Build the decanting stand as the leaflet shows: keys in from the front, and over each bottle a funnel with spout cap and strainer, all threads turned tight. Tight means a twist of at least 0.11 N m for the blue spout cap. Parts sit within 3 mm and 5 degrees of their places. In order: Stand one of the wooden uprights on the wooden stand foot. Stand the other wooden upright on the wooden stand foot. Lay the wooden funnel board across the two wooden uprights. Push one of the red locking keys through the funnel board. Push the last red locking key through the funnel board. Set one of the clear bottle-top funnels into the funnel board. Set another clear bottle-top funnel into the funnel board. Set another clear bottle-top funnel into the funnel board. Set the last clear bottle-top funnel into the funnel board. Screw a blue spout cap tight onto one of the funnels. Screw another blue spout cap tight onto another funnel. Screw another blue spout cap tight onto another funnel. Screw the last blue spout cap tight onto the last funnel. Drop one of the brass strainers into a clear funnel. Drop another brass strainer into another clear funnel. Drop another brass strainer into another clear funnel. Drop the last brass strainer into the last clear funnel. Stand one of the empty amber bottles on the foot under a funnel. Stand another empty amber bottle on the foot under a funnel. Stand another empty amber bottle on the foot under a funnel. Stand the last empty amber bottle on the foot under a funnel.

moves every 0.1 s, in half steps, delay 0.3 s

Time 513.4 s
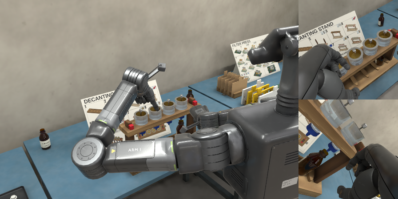C527 R547679545516582555467452581022t515521624i516573625m506544574r490540566l479539560e623653524 L499639514540590514532500405026t515482624i515425626m506457574r490459566l478461559e455630421

R509488499503482465500e493452514
R508486501503482465500e494456513
R510488501502484463500e495466509
R509486499502484463500e494468506
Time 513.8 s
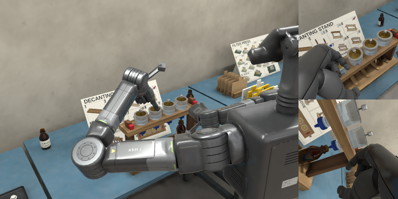C527 R548677545529575559446462575022t515521624i516573625m506544574r490540566l479539560e622647526 L499639514540590514532500405026t515482624i515425626m506457574r490459566l478461559e455630421

R509486499503482465500e494468504
R509486499503482465500
R510486501504484463500
R510486501504484463500
